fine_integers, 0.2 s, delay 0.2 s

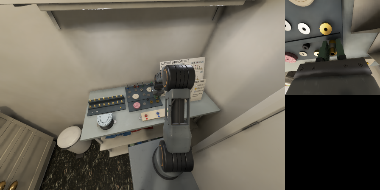R 515 -105 38, 0 0 -100, -1 -100 0, 22. Base. Camera 16 147 664, 65 -16 -75, -24 -97 0
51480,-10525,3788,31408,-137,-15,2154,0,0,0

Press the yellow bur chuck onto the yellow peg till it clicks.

50972,-10917,6580,31407,-136,-7,49,14,0,3
